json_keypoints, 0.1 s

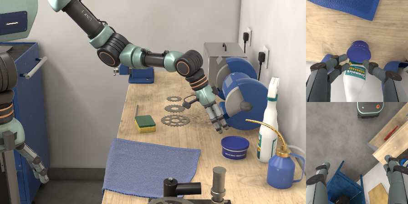R 655 -237 244, 0 0 -100, 0 100 0, 126, tips 0 -75 146, 12 74 147, -12 74 147. L 591 531 112, 41 26 -87, -69 72 -11, 32, tips 0 22 143, 12 -30 146, -12 -24 145. Camera 1372 -525 710, -67 64 -37, 69 72 0
{"right": {"points": [655.1, -236.6, 363.5, 654.9, -309.9, 243.6, 654.9, -163.8, 243.4], "thumb": [0.0, -74.9, 145.6], "index": [11.5, 73.6, 146.7], "middle": [-11.5, 73.6, 146.7]}, "left": {"points": [541.1, 499.6, 217.2, 572.8, 549.5, 109.6, 608.7, 512.1, 115.4], "thumb": [0.0, 22.1, 142.9], "index": [11.5, -30.1, 145.9], "middle": [-11.5, -24.4, 145.1]}}

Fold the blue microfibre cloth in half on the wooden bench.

{"right": {"points": [656.9, -236.9, 362.4, 656.4, -310.1, 242.5, 656.5, -164.0, 242.3]}, "left": {"points": [526.8, 472.8, 211.1, 540.7, 522.0, 96.4, 597.8, 476.6, 107.6], "thumb": [0.0, 36.4, 145.5], "index": [11.5, -34.5, 146.9], "middle": [-11.5, -35.1, 146.8]}}
